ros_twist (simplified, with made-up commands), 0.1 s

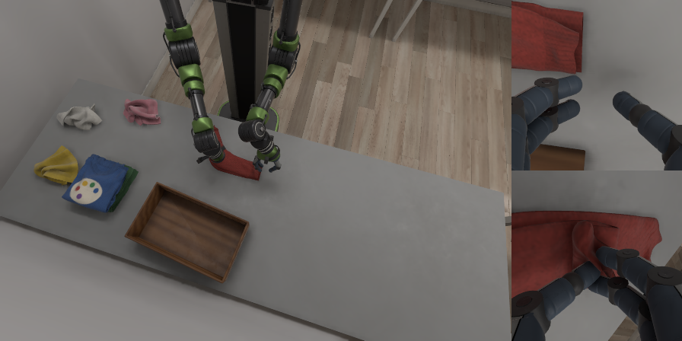R 452 -15 824, -48 -32 -82, -53 -64 56, 0, tips 0 -6 145, 12 8 148, -12 -2 144. L 514 241 882, 18 -1 -98, 4 100 0, 26, tips 0 22 146, 12 -21 147, -12 -21 147. Base. Camera 870 273 1835, -33 -7 -94, -23 97 1

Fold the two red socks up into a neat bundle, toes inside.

right_twist: {linear: {x: -0.011, y: -0.007, z: 0.016}, angular: {x: 0.00, y: 0.00, z: 0.00}}
right_gripper: {position: 0.000}
right_thumb: {thumb_x: 0.000, thumb_y: -0.180, thumb_z: 0.070}
right_index: {index_x: 0.000, index_y: 0.160, index_z: 0.050}
right_middle: {middle_x: 0.000, middle_y: 0.160, middle_z: 0.050}
left_twist: {linear: {x: 0.000, y: 0.000, z: 0.000}, angular: {x: 0.00, y: 0.00, z: 0.00}}
left_gripper: {position: 0.026}
left_thumb: {thumb_x: 0.000, thumb_y: 0.000, thumb_z: 0.000}
left_index: {index_x: 0.000, index_y: 0.000, index_z: 0.000}
left_middle: {middle_x: 0.000, middle_y: 0.000, middle_z: 0.000}
cmd_vel: {linear: {x: 0.000, y: 0.000}, angular: {z: 0.00}}
